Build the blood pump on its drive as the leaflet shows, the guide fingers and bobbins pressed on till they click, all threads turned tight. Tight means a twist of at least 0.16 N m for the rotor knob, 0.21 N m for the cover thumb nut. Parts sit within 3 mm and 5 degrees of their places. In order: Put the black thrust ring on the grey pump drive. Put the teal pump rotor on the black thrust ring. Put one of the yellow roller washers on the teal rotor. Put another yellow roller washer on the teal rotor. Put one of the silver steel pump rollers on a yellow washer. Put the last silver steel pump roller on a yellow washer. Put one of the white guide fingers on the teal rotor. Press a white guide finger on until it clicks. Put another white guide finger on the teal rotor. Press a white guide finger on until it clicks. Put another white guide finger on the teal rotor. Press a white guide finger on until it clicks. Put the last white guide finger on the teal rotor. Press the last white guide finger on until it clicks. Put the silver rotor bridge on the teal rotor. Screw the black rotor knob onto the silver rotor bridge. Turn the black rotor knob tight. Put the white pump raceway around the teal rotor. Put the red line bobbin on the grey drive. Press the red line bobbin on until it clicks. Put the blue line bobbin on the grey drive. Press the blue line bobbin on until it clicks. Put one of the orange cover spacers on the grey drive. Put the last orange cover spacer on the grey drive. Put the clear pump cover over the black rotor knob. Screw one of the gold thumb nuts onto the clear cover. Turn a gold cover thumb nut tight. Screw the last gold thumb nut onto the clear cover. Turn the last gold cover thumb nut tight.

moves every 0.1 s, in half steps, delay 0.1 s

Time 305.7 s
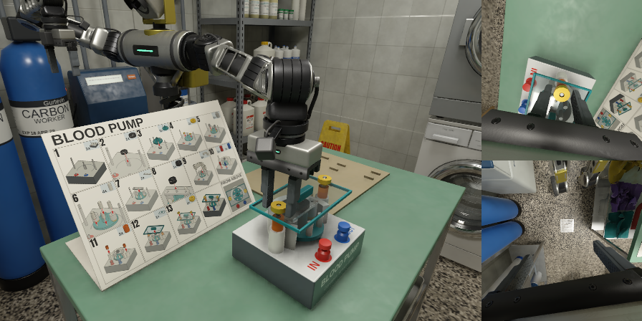C523 R362534499500600500584500446110e315491552 L517572361499600500419499559036e514526433

L500500500500540500500
L500500500500582500500
L500500500500600500500
L500500500500602500500
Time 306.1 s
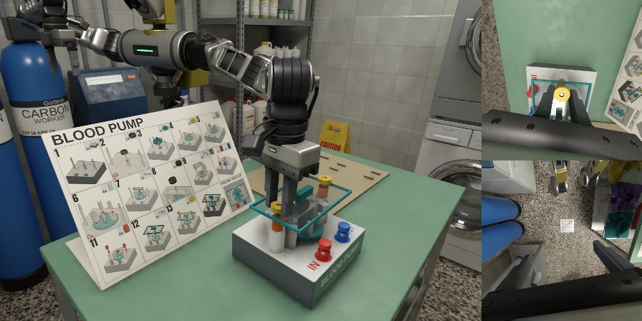C523 R362534499500600500584500446110e315491552 L517572361500600500447499585026e514525433

L500500500500604500500
L500500500500604500500
L500500500500602500500
L500500500500602500500
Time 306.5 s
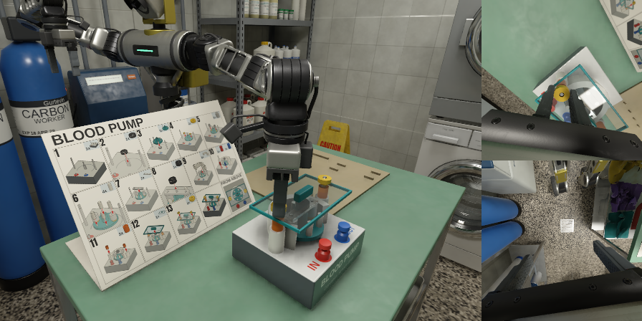C523 R362534499500600500584500446110e315491552 L517572361500600501523499597026e514525432

L500500500500604500500e506490504
L500500500500604500500
L500500500500602500500
L500500500500602500500
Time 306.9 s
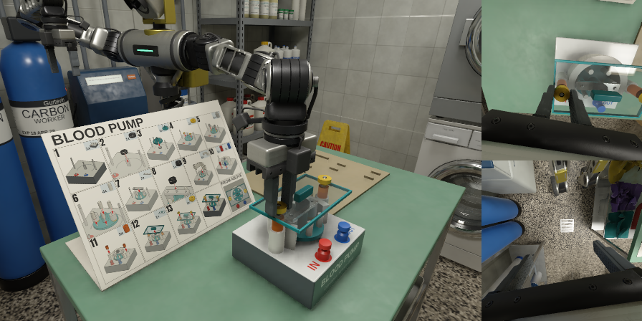C523 R362534499500600500584500446110e315491552 L517572361501600500585499552026e514524433

L500500500500604500500
L500500500500604500500
L500500500500602500500
L500500500500602500500
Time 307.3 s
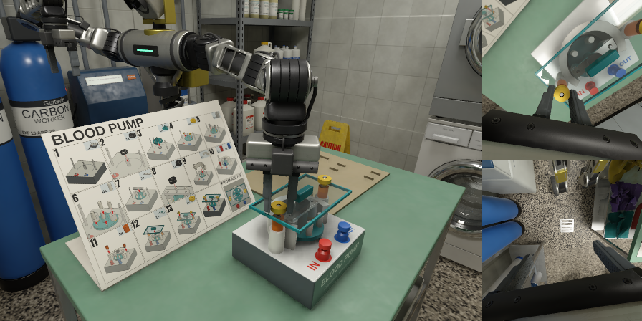C523 R362534499500600500584500446110e315491552 L517572361501600500597499476026e515524433

L500500500500602500500
L500500500500604500500
L500500500500604500500
L500500500500602500500
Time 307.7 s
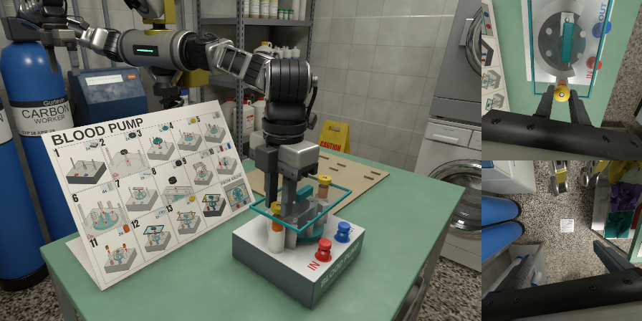C523 R362534499500600500584500446110e315491552 L517572361500600500552500415026e515524433

L500500500500602500500
L500500500500604500500
L500500500500604500500e504490502
L500500500500602500500
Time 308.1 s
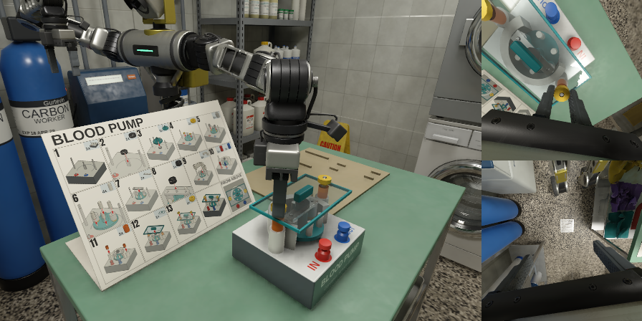C523 R362534499500600500584500446110e315491552 L517572361500600500476500403026e515524433

L500500500500602500500
L500500500500602500500
L500500500500604500500
L500500500500596500500
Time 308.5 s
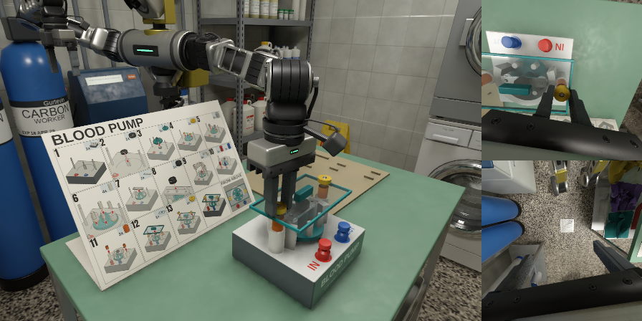C523 R362534499500600500584500446110e315491552 L517572361500600500415500448026e516523433

L500500500500560500500
hold
hold
hold
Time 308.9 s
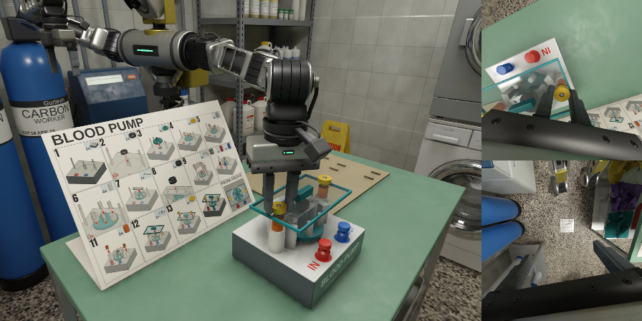C523 R362534499500600500584500446110e315491552 L517572361500600500402500482026e516523433

L500500500500456500510
L500500500500412500509
L500500500500398500500
L500500500500398500500
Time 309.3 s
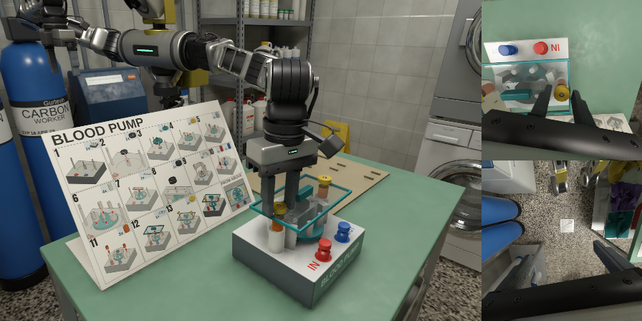C523 R362534499500600500584500446110e315491552 L517572361500600500418499443035e516523433

L500500500500398500500
L500500500500398500500
L500500500500398500500e502494500
L500500500500398500500
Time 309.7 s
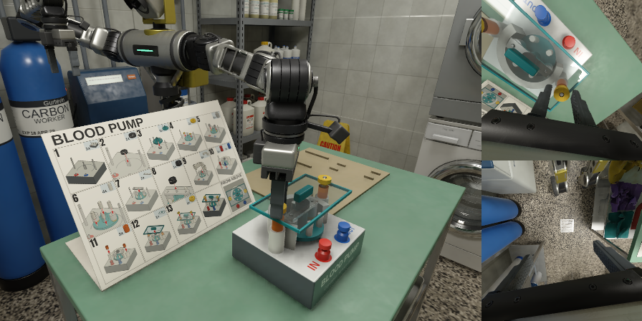C523 R362534499500600500584500446110e315491552 L517572361500600499482499402035e516524433

L502500500500396500500
L500502500500396500500
L500500500500398502500
L500500500500398502500
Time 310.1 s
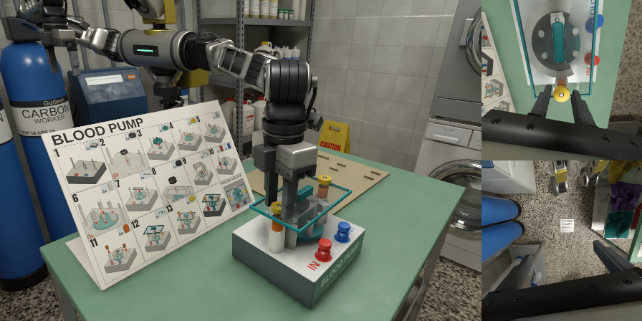C523 R362534499500600500584500446110e315491552 L517572361501600499557499418035e516523433

L500500502500398500500
L500500500500398500500
L500500500500396500500
L500500500502396500500
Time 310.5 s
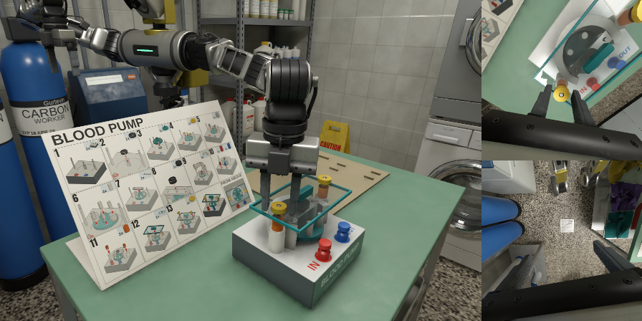C523 R362534499500600500584500446110e315491552 L517572361501600500598499482035e515524433

L500500500500398500500
L500500500500398500500
L500500502500398500500e502496498
L498500500500398500500
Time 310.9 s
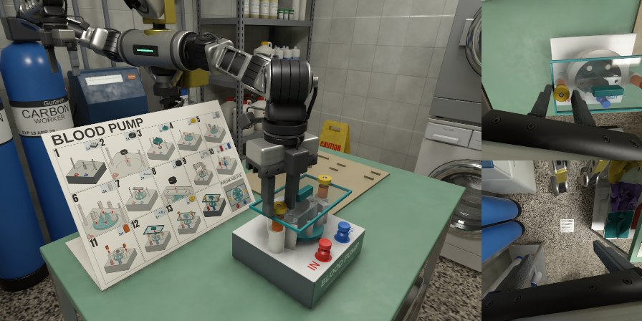C523 R362534499500600500584500446110e315491552 L517572361501600501582499557035e514525433

L500498500500398500500
L500500500500398500500
L500502500500396500500
L500500500500396500500
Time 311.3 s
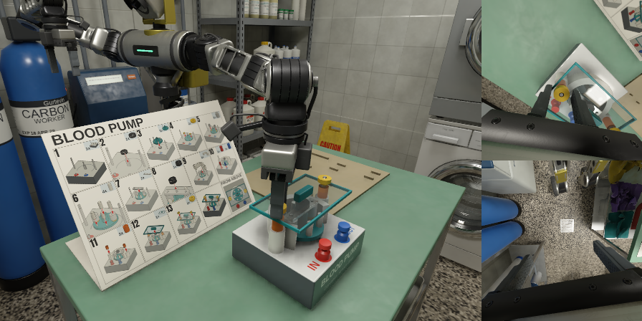C523 R362534499500600500584500446110e315491552 L517572361500600501518499598035e514525432

L500500500500398500500
L500500500500398500500
L500500500500398500500
L500500500500404500500e504498504
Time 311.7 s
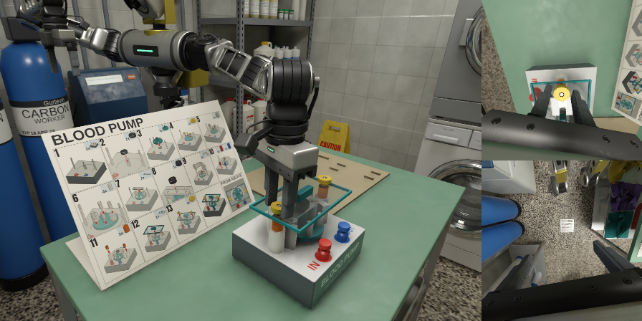C523 R362534499500600500584500446110e315491552 L517572361500600501443499582035e513526432

L500500500500442500500
L500500500498488500464
L498500500498540500500
L500500500500582500500
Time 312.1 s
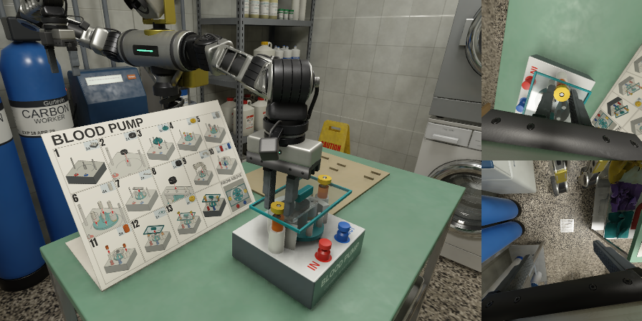C523 R363534499500600500584500446110e315491552 L517572361499600500421500562027e514526433

L500500500500600500500
L500500500500604500500
L500500500500604500500
L498500500500602500500
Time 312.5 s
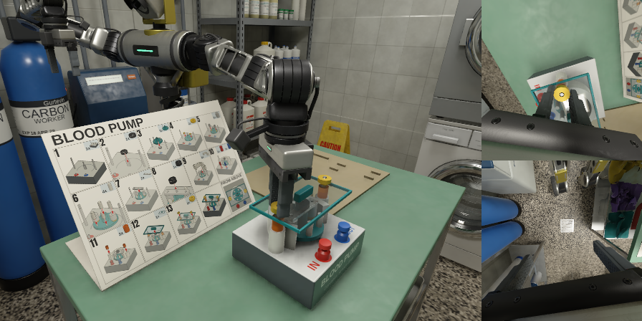C523 R362534499500600500584500446110e315491552 L517572361500600500485500599027e514525433

L498500500500602500500
L500500500500604500500
L500500500500604500500
L500500502500602500500e506494504
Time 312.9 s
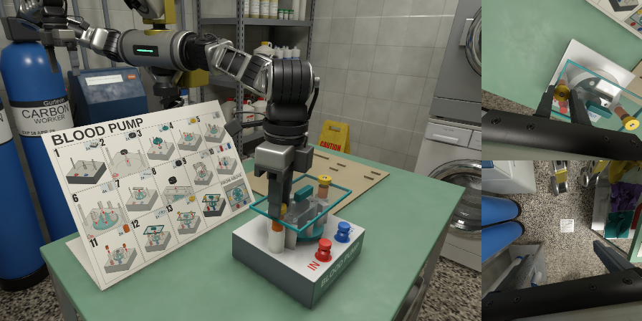C523 R362534499500600500584500446110e315491552 L517572361500600501559499581027e514525432

L500500502500602500500
L500500502500602500500
L500500502500602500500
L500500502500604500500
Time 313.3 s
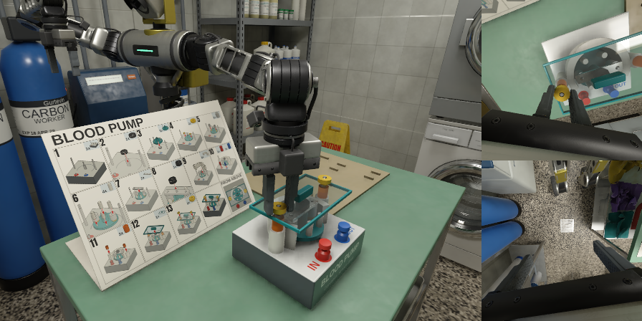C523 R362534499500600500584500446110e315491552 L517572361500600500599500516027e514524433

L500500502500604500500
L500500502500602500500
L500500502500602500500
L500500502500602500500
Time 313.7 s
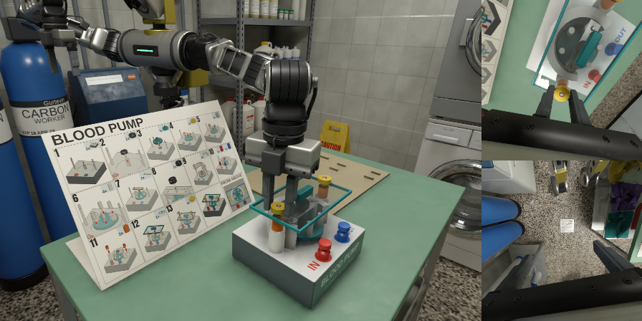C523 R362534499500600500584500446110e315491552 L517572361501600500581500441027e515524433

L500500500500604500500
L502500500500604500500e504492504
L502500500500602500500
L502500500500602500500
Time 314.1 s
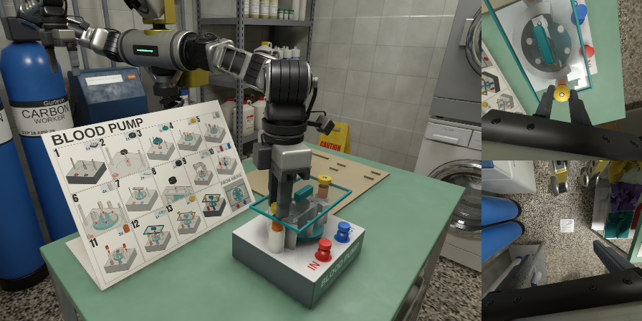C523 R362534499500600500584500446110e315491552 L517572361500600500515500401027e515523433

L500500500500602500500
L500500500500602500500
L500500500500604500500
L500500500500604500500
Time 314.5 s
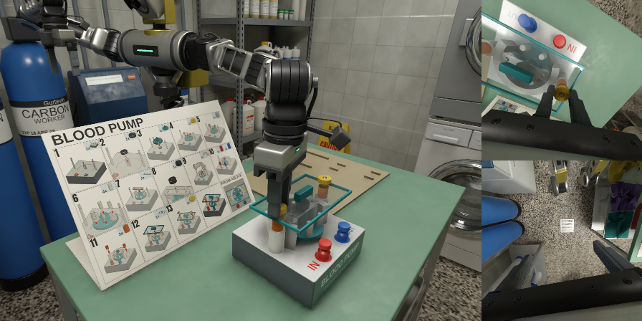C523 R362534499500600500584500446110e315491552 L517572361500600500441500419027e516523433

L500500500500602500500
L500500500500594500500
L500500500500560500500
hold
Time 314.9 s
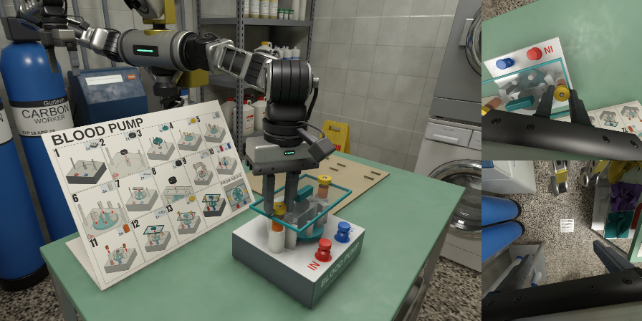C523 R362534499500600500584500446110e315491552 L517572361500600500403500478027e516523433

hold
hold
L500500498500456500510
L500500498500414500509
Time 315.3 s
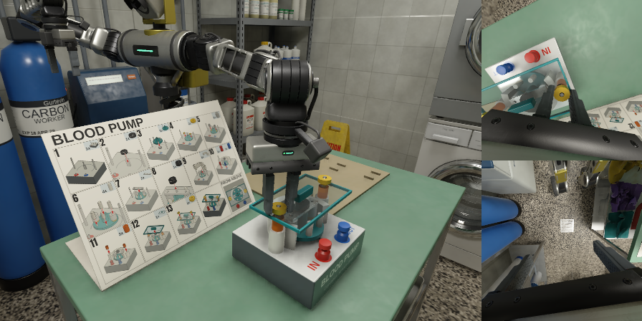C523 R362534499500600500584500446110e315491552 L517572361500600500403500477027e516523433

L500500500500398500500e504496504
L500500502500398500500
L502500500500398500500
L500500500500396500500
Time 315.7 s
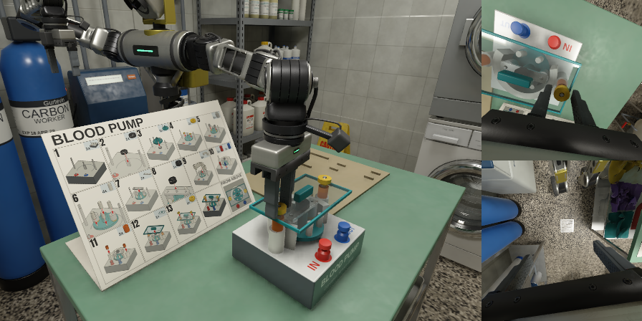C523 R362534499500600500584500446110e315491552 L517572361500600500446500416036e516523433

L500500500500396500500
L502500500500398500500
L500500500500398500500
L498500500500398500500
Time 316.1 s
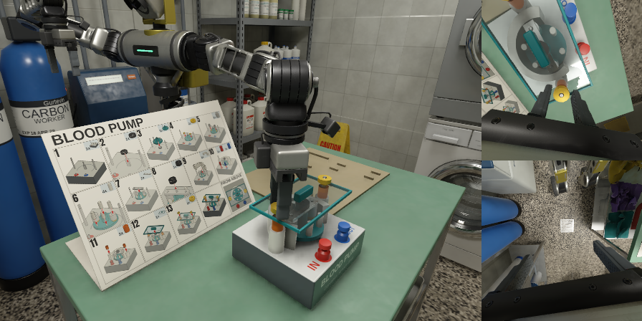C523 R362534499500600500584500446110e315491552 L517572361500600499521499402036e515524433

L498500500500398500500
L500500500500398500500e500494500
L500502500500396500500
L500500500500396502500
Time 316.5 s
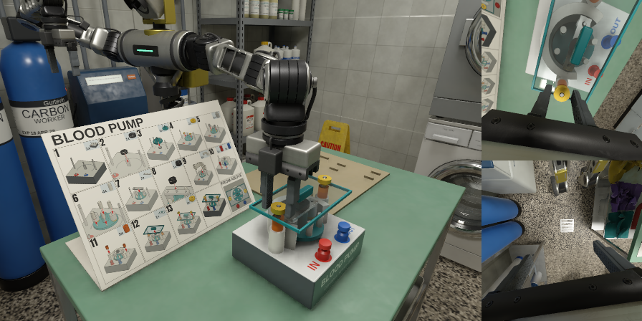C523 R362534499500600500584500446110e315491552 L517572361501600500584499446036e515524433

L500500502500398502500
L500500500500398500500
L500500500500398500500
L500500500500398500500
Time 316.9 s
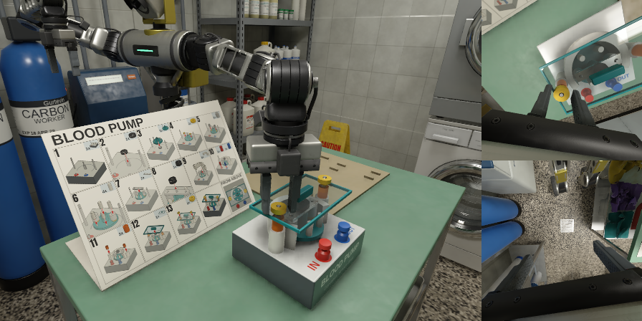C523 R363534499500600500584500446110e315491552 L517572361500600500598500521036e515524433

L500500500500398500500
L500500500500398500500
L500500500500396500500
L500500500500396500500
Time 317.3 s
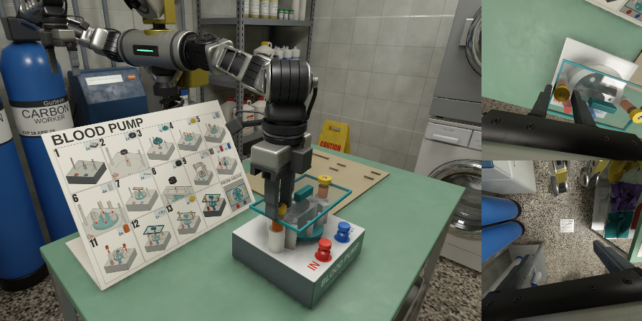C523 R362534499500600500584500446110e315491552 L517572361500600500554500584036e514525433

L500500500500398500500
L500500500500398500500e502494500
L500500500500398500500
L502500500500396502500
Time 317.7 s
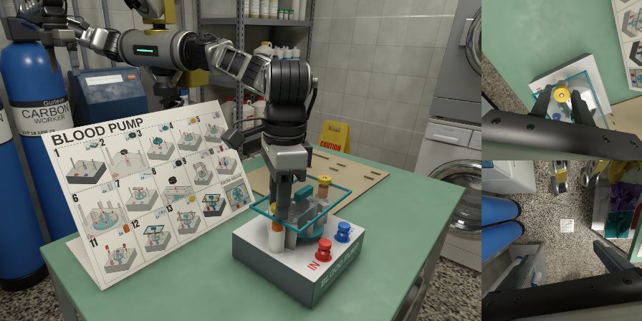C523 R362534499500600500584500446110e315491552 L517572361500600501479500598036e514525433

L500500500500398502500
L500500500500406500500
L500500500500440498500
L500500500500486500464
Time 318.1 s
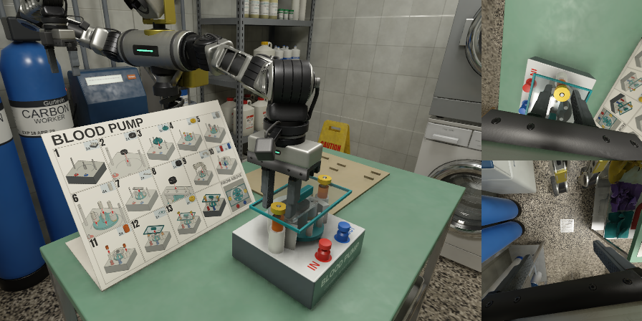C523 R362534499500600500584500446110e315491552 L517572361500600500420500560036e514525433

L498500500500542500500
L500500500500584500500
L500500500500600500500
L500500500500602500500
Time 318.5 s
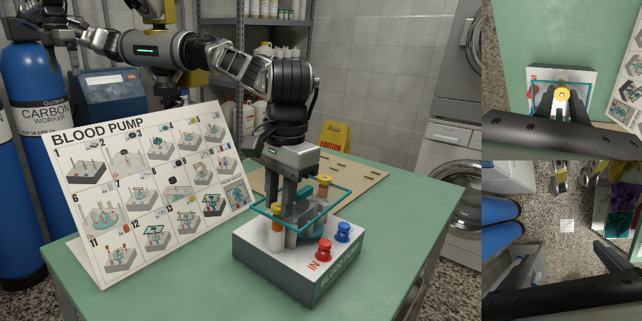C523 R362534499500600500584500446110e315491552 L517572361500600500448500586026e514526433

L500500500500602500500
L500500500500602500500
L500500500500602500500
L500500500500604500500
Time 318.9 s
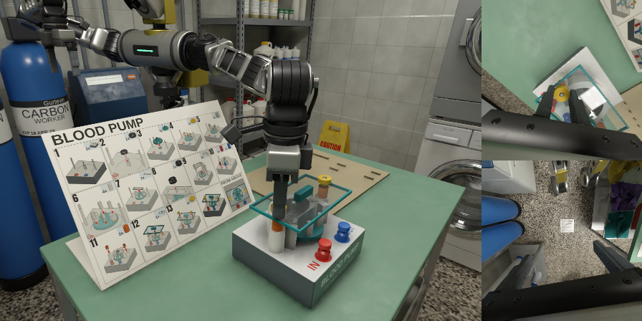C523 R362534499500600500584500446110e315491552 L517572361500600501523499597026e514525433

L500500500500604500500e506490504
L500500500500602500500
L500500500500602500500
L500500500500604500500
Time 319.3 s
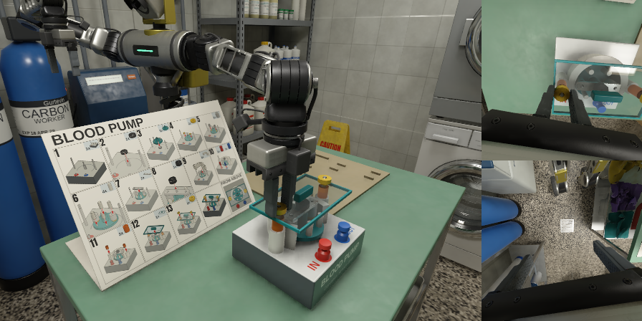C523 R362534499500600500584500446110e315491552 L517572361501600500585499552026e515524433

L500500500500602500500
L500500500500602500500
L500500500500604500500
L500500500500604500500
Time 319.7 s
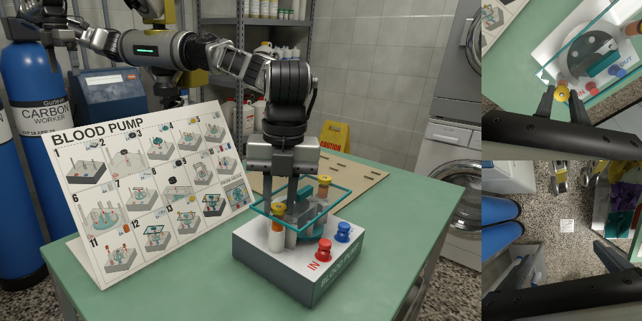C523 R362534499500600500584500446110e315491552 L517572361501600500597499476026e515524433

L500500500500602500500
L500500500500602500500
L500500500500602500500
L500500500500602500500
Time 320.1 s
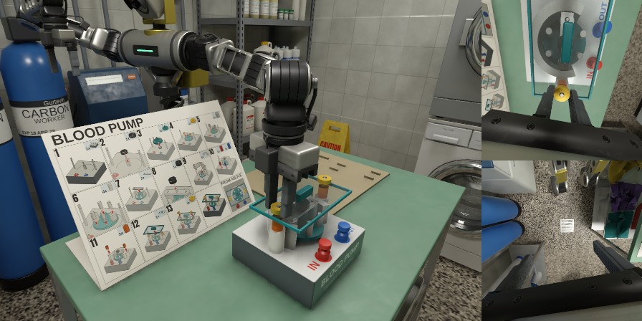C523 R362534499500600500584500446110e315491552 L517572361500600500552500415026e515524433

L500500500500604500500
L500500500500604500500
L500500500500602500500e504492504
L500500500500602500500
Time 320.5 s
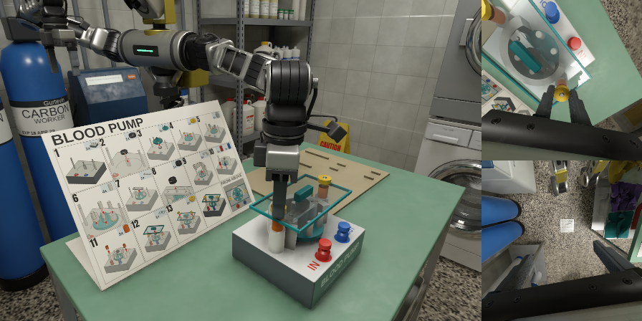C523 R362534499500600500584500446110e315491552 L517572361500600500476500403026e515524433

L500500500500602500500
L500500500500604500500
L500500500500604500500
L500500500500596500500
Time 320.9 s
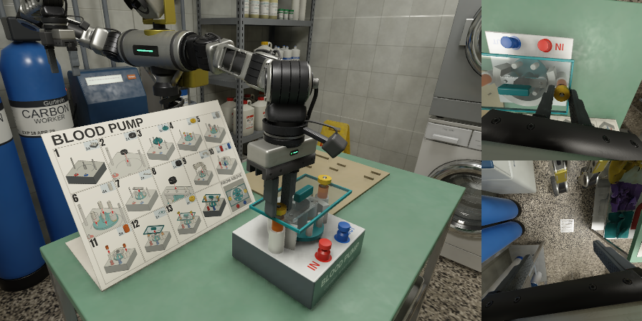C523 R362534499500600500584500446110e315491552 L517572361500600500414500448026e516523433

L500500500500558500500
L500500500500520500500
hold
hold
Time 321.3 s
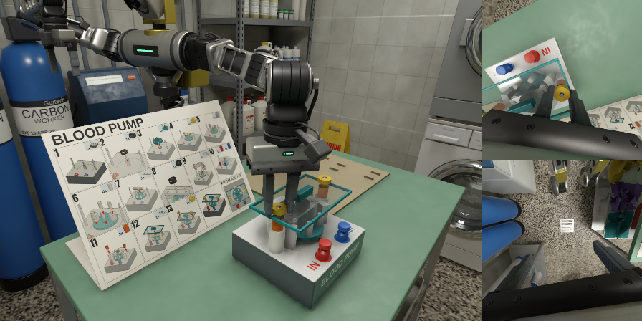C523 R362534499500600500584500446110e315491552 L517572361500600500402500482026e516523433

L500500500500456500510
L500500500500412500500
L500500500500398500500
L500500500500398500500
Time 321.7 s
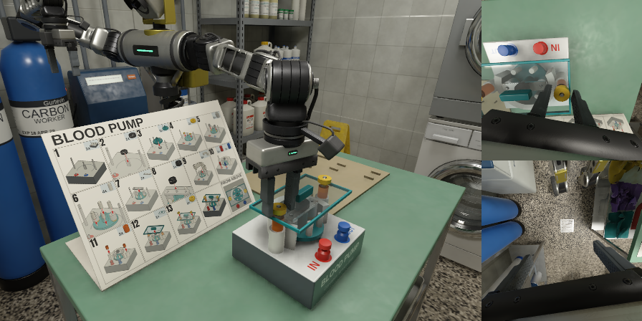C523 R362534499500600500584500446110e315491552 L517572361500600500418500443036e516523433

L500500500500398500500e502496500
L500500500500398500500
L502500500500398500500
L500502500500396500500
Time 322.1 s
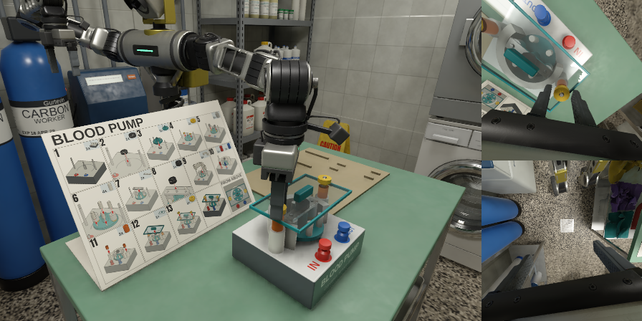C523 R362534499500600500584500446110e315491552 L517572361500600499482499402036e516523433

L500500500500396500500
L500500500500398500500
L500500500500398500500
L500500500500398500500
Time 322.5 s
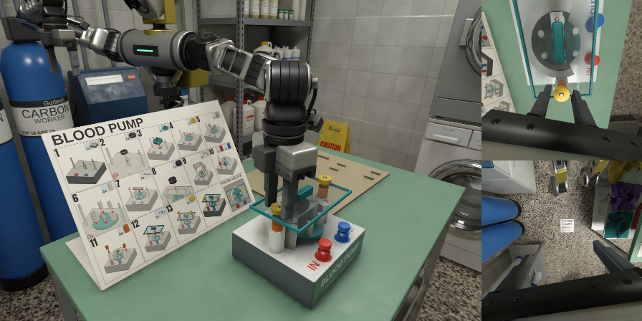C523 R362534499500600500584500446110e315491552 L517572361501600499557499418036e515524433

L500500500500398502500
L500500502500398500500e502496500
L500500500500396500500
L500500500500404500500
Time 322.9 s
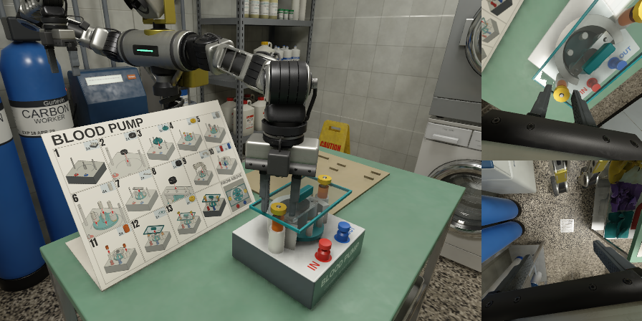C523 R362534499500600500584500446110e315491552 L517572361501600500598499482036e515524433

L498502500500442500500
L500500500500486500463
L502500500500530500500
L500500500500564500500
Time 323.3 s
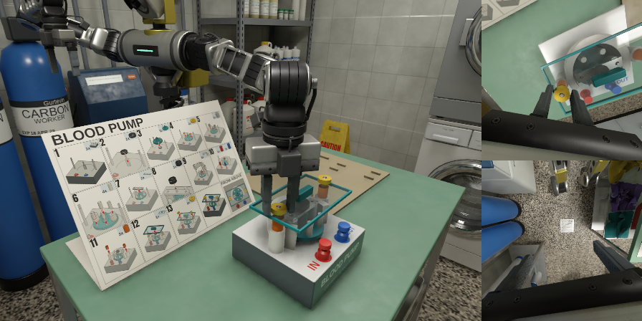C523 R362534499500600500584500446110e315491552 L517572361501600500599499513026e515524433

L500500500500578500500
L500500500500578500500
L500500500500566500500
L500500500500554500500
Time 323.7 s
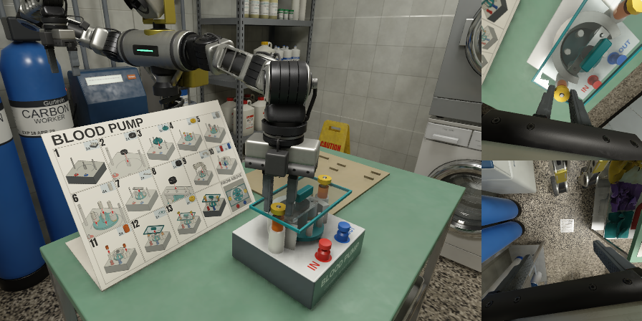C523 R362534499500600500584500446110e315491552 L517572361501600500591499458026e515524433

L500500500500550500500
L500500500500550500500
L500500500500550500500
L500500500500548500500
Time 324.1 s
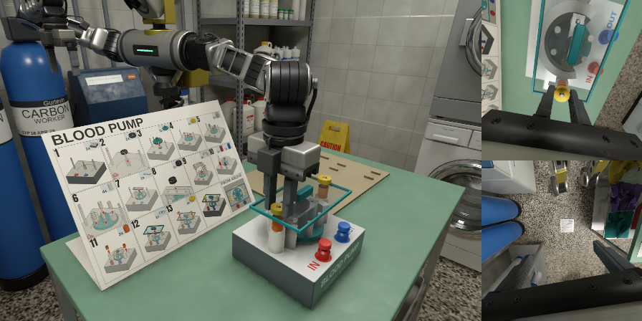C523 R362534499500600500584500446110e315491552 L517572361500600500568499427026e515524433

L500500500500548500500
L500500500500550500500
L500500500500550500500
L500500500500548500500
